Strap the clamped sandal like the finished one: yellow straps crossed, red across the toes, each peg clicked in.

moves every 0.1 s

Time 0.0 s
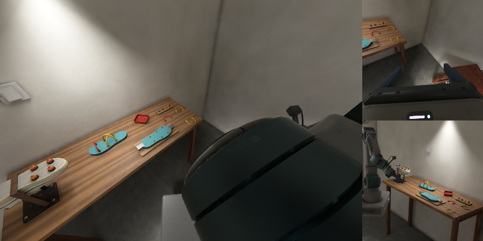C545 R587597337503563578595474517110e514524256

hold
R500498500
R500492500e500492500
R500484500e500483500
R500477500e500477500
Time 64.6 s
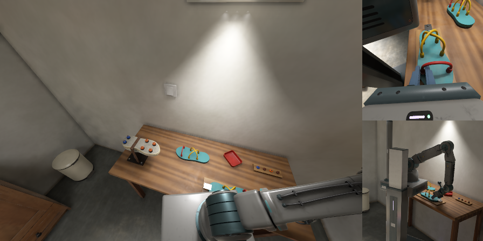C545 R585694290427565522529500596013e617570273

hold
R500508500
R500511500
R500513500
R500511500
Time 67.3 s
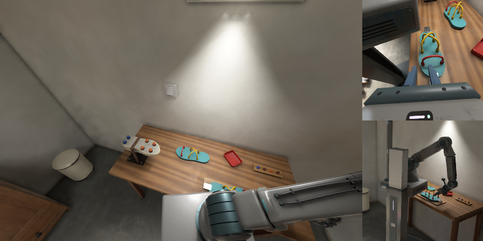C545 R597682287428566522529500596029e611560272

R524464493
R520468494
R515474496
R510482497
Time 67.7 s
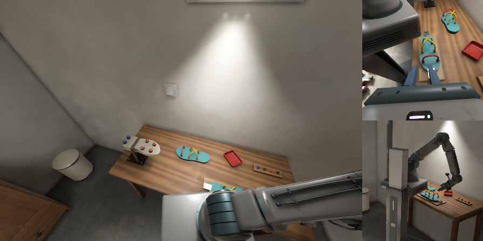C545 R605668284428566522529500596029e605553270

hold
R501498500
hold
hold
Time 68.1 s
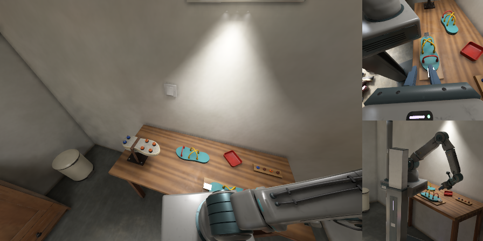C545 R606666284428566522529500596029e604552270

hold
hold
hold
hold
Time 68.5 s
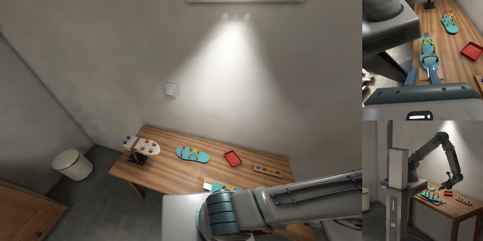C545 R606666284428566522529500596029e604552270

hold
hold
hold
hold
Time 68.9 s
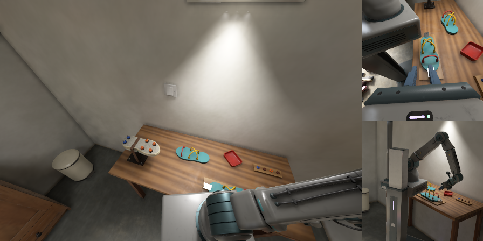C545 R606666284428566522529500596029e604552270

done
